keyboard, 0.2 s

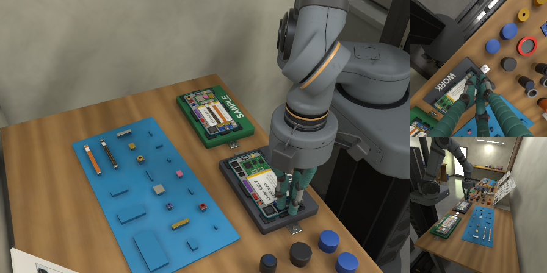R 154 601 478, 1 100 -2, 41 -3 -91, 12. Base. Camera 648, 0 67 74, 100 0 0

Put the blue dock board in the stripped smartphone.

> f4 x2
